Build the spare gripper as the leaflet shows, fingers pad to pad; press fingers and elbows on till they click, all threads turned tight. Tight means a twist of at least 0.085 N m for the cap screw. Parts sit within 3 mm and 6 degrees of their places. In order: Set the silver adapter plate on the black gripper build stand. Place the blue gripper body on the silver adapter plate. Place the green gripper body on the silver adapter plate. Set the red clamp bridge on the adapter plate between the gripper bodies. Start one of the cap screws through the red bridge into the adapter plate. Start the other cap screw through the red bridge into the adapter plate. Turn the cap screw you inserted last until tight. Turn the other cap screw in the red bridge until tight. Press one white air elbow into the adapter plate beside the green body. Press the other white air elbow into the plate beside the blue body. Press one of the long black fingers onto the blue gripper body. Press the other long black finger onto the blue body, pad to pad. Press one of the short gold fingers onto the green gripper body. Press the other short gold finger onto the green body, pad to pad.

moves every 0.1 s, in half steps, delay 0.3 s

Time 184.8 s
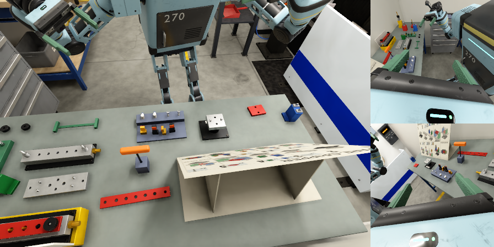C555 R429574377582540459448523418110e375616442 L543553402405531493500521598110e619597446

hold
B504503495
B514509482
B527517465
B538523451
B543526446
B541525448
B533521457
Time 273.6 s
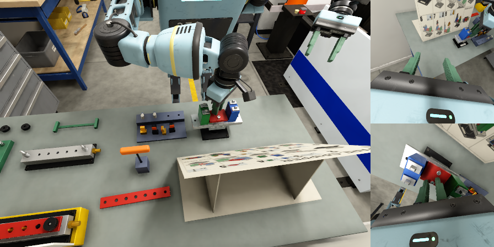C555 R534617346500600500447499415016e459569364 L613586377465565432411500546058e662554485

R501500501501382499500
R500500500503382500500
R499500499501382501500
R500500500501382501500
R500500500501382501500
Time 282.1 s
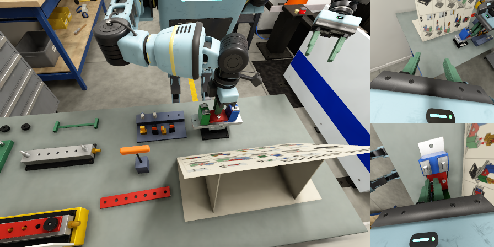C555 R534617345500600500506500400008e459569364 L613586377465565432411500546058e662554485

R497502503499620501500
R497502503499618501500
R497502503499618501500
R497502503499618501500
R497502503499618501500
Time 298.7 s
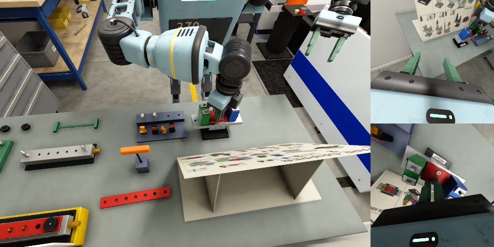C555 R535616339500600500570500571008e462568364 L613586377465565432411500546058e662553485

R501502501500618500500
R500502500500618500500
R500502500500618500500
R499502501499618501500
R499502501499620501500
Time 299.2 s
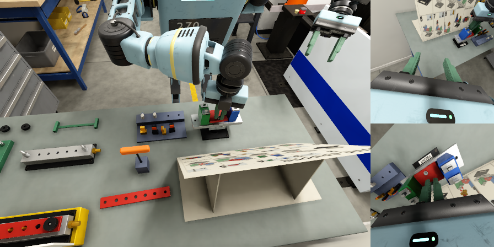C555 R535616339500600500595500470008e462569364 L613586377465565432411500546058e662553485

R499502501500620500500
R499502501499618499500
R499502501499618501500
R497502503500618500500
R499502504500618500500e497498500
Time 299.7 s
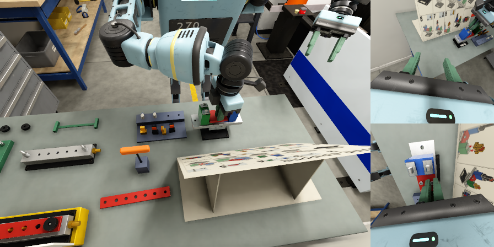C555 R535616338500600500516500401008e463570364 L613586377465565432411500546058e662553485

R499502504500618500500
R499502504500618500500
R499502504501618501500
R499502504501618501500
R499502504500618500500
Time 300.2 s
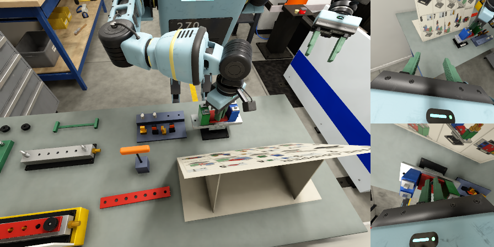C555 R535616338501600500419500441008e462570364 L613586377465565432411500546058e662553485

R500502506500618500500
R500502506500618500500
R500502506500618500500
R502502504500618500500
R502502504500618500500
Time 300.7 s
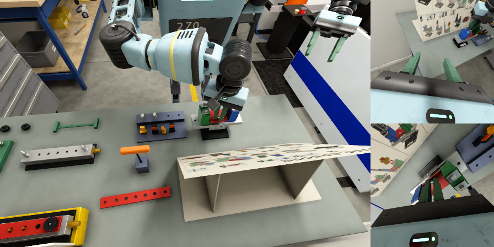C555 R535616338500600500411500545007e462571364 L613586377465565432411500546058e662553485

R502502504501564499510
R502502504501472499509
R500502500500406500500
R500500500500384500500
R500500500501382501500
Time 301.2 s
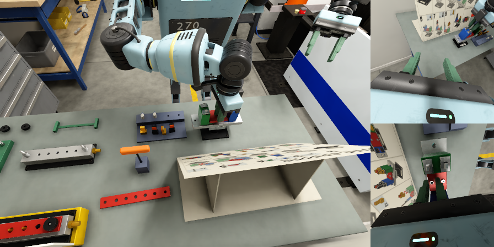C555 R535617339500600500471500596017e463572364 L613586377465565432411500546058e662553485

R500500500501382501500
R500500500501382499500
R500500500501380499500
R499498499500380500500
R501498499500382500500
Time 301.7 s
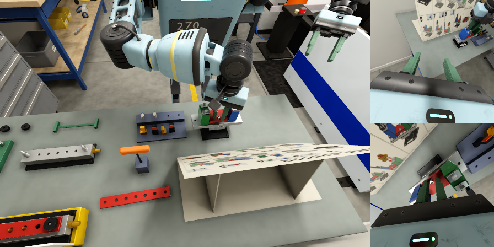C555 R535617339500600500402500521016e463571364 L613586377465564432411500546058e662553485

R500500500500382500500
R500502500500382500500
R500500500501382501500
R500500500503382500500
R500500500501382499500
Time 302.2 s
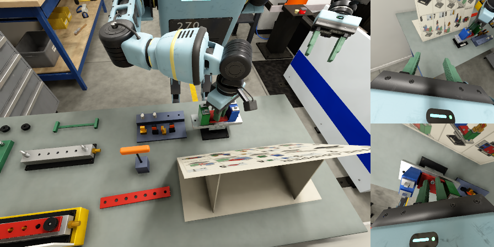C555 R535617339500600500437500422016e462570364 L613586377465564432411500546058e662553485

R500500500500382500500
R500500500500382500500
R500500500501382501500
R500500500501382501500
R500500500501380499500
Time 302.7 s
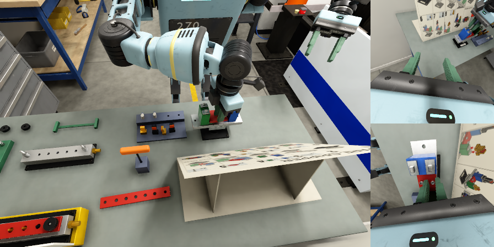C555 R535617339500600500541500409016e462569364 L613586377465565432411500546058e662553485

R500500500501382499500
R500500500500382500500
R500500500500382500500
R500500500501382501500
R500500500501382501500
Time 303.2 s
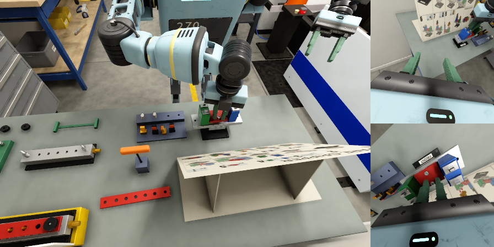C555 R535617339501600500600499495016e462569364 L613586377465565432411500546058e662553485

R500500500500380500500
R500500500500408500500
R500500500500456500500
R500500500500488500500
hold
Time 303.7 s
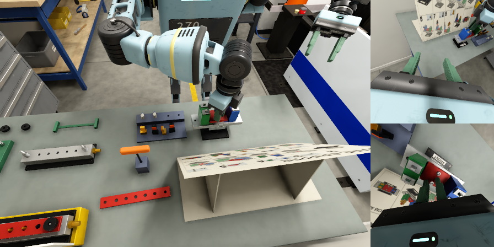C555 R535617339500600500551500586016e462568364 L613586377465565432411500546058e662553485

hold
R500500500500546500484
R500500500500592500500
R501500501500610500500
R501500501500612500500
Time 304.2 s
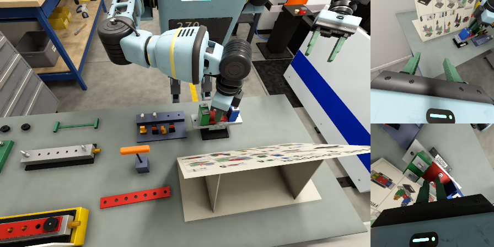C555 R535617339500600500545500590015e462568364 L613586377465565432411500546058e662553485

R501500501500612500500
R501500501500612500500
R501500501499612499500
R500500500497612500500
R499500501500612500500
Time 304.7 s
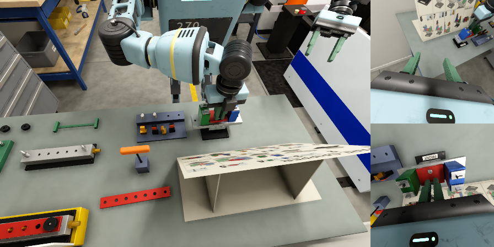C555 R535617339500600500600500509008e462569364 L613586377465565432411500546058e662553485

R499500501500612500500
R499500501500612500500
R499500501500610500500
R499500501500610500500
R499500501499612501500
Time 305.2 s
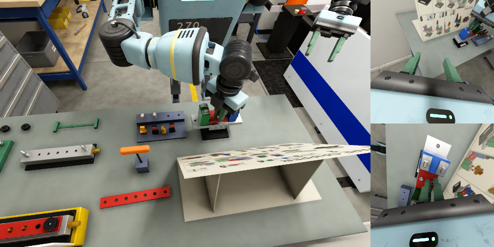C555 R535617338500600500558500418008e462569364 L613586377465565432411500546058e662553485

R500500503499612501500
R499500504500612500500
R499500504499612499500
R499500504500612500500
R499500504500612500500e500496500
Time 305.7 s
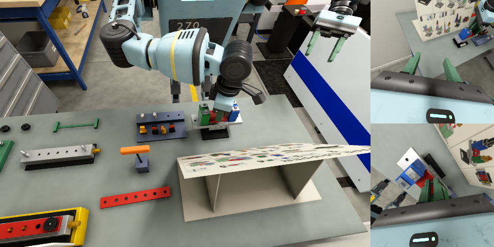C555 R535617338500600500459500409008e463570364 L613586377465565432411500546058e662553485

R499500504500610500500
R499500504501610501500
R499500504501612501500
R500500506500612500500
R500500506500612500500
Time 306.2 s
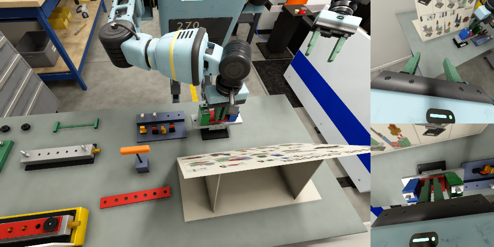C555 R535617338501600500401501489008e462570364 L613586377465565432411500546058e662553485

R502500504500612500500
R502500504500610500500
R502500504500610500500
R502500504500596500510
R502500504501516499508
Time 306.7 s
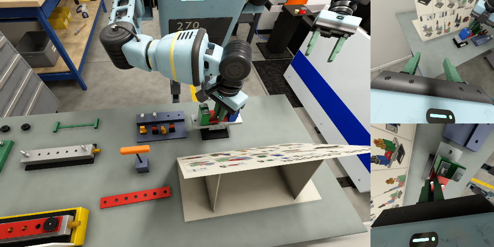C555 R535617338500600500440500580008e463571364 L612586377465565432411500546058e662553485

R500500503501432499500
R499500499500390500500
R500500497500382500500
R500500500500382500500
R500500500501382501500
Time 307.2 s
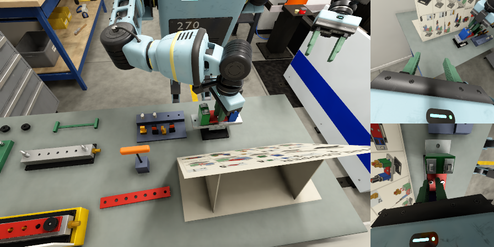C555 R535617339500600500452500588016e463572364 L613586377465564432411500546058e662553485

R500498500501382501500
R500498500501382499500
R500500500501380499500
R500500500500380500500
R500500500500382500500
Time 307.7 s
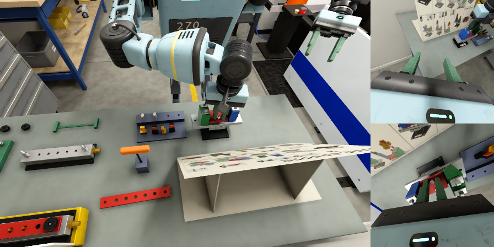C555 R535617339500600500400500497016e463571364 L613586377465565432411500546058e662553485

R500500500500382500500
R500500500501382501500
R500500500501382501500
R500500500501382499500
R500500500501382499500
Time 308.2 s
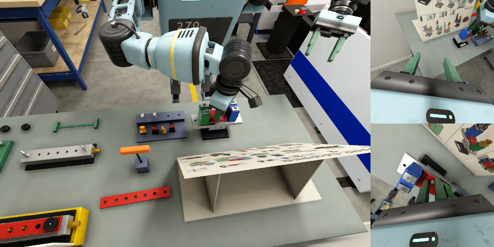C555 R535617339500600500457500409016e462570364 L613586377465565432411500546058e662553485

R500500500500382500500
R500500500500382500500
R500500500501382501500
R500500500501382501500
R500500500500380500500
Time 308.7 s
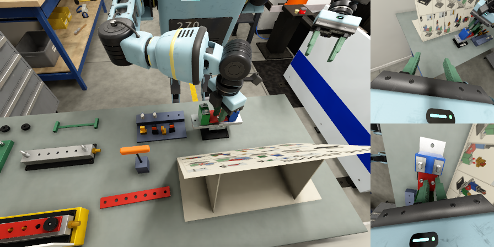C555 R535617339500600500561500421016e462569364 L613586377465565432411500546058e662553485

R500500500500380500500
R500500500501382501500
R500500500501382501500
R500500500503382500500
R500500500501398499484
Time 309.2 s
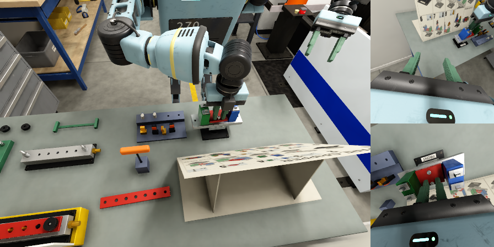C555 R535617339500600500598500519016e462568364 L613586377465565432411500546058e662553485

R500500500500480500500
R500500500499568501500
R501500501500610500500
R501500501499618499500
R501500501499618499500
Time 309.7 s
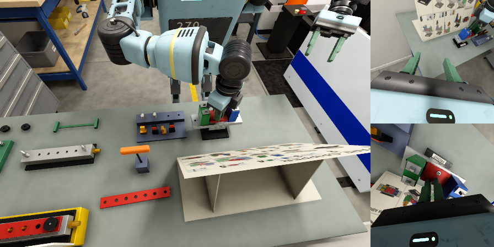C555 R535617339500600500570500572009e462568364 L612586377465565432411500546058e662553485

R501500501500618500500
R500500500500618500500
R500500500500618500500
R499500501500618500500
R499500501500618500500
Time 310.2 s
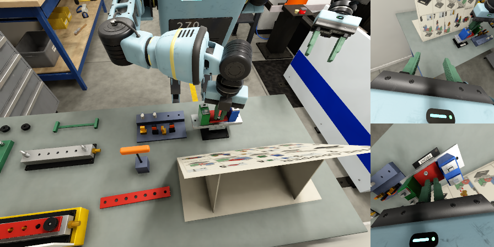C555 R535617339500600500596500471008e462569364 L613586377465565432411500546058e662553485

R499500501499618501500
R499500501499618501500
R499500501500618500500
R497500503500620500500
R497500503500620500500
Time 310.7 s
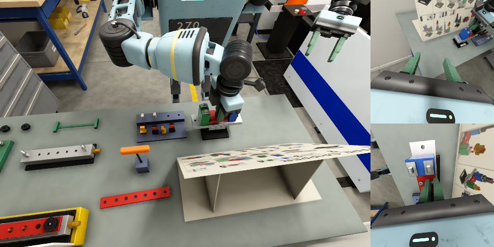C555 R535617338500600500518500402008e462569364 L613586377465565432411500546058e662553485

R499502504499618501500
R499502504499618501500
R499502504500618500500
R499502504500618500500
R499502504500618500500
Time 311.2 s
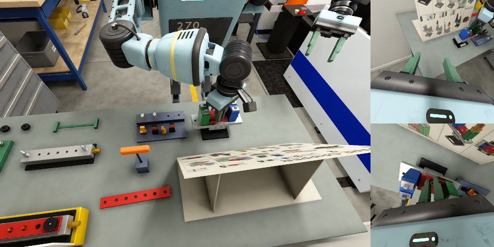C555 R535617338500600500420500440008e463570364 L613586377465565432411500546058e662553485

R500502506500618500500e501498499
R500502506500618500500
R500502506500618500500
R502502504501618499500
R502502504501618499500
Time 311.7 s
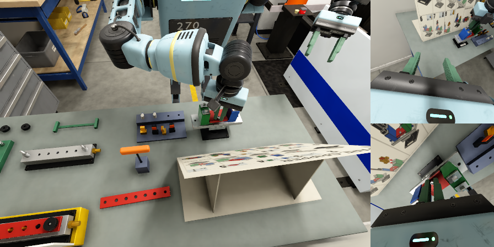C555 R535617338500600499410500544008e462571364 L612586377464565432411500546058e662553485

R502502504500610500500
R502502504500568500500
R502502504500524500500
hold
hold
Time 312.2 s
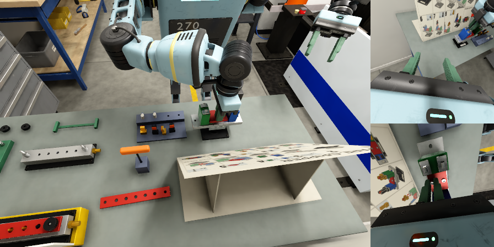C555 R535617338500600500492500600008e463572364 L612586377465565432411500546058e662553485

R500500500500500500500
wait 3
R501500501501484499510
R503502503501462499508
R501502501500430500500
R500500500500402500500
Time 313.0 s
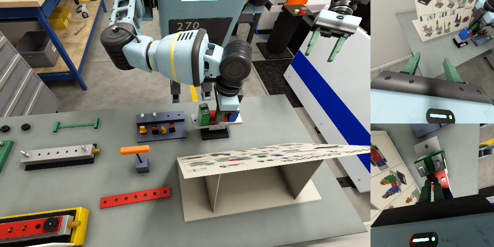C555 R535617338500600500497500600008e463572364 L613586377465565432411500546058e662553485

R500500500500388500500
R500500500500384500500
R500500500501384501500
R500500500501384501500
R500500500501384499500
